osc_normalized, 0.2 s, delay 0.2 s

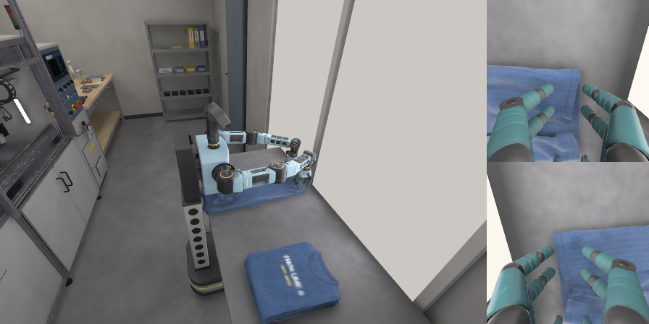R 606 -75 865, -5 0 -100, -100 0 5, 40, tips 19 -28 131, 19 28 131, -19 28 131, -19 -28 131. L 597 88 864, -6 0 -100, 100 0 -6, 41, tips 19 29 131, 19 -28 131, -19 -29 131, -19 28 131. Base. Camera -76 -1068 1810, 23 80 -56, 96 -27 1

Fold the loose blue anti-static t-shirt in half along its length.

[0.007, 0.001, -0.053, 0.000, 0.000, 0.000, 0.29, 0.000, 0.000, 0.000, 0.000, 0.000, 0.000, 0.000, 0.000, 0.000, 0.000, 0.000, 0.000, 0.003, 0.002, -0.059, 0.000, 0.000, 0.000, 0.27, 0.000, 0.000, 0.000, 0.000, 0.000, 0.000, 0.000, 0.000, 0.000, 0.000, 0.000, 0.000, 0.000, 0.000, 0.000]
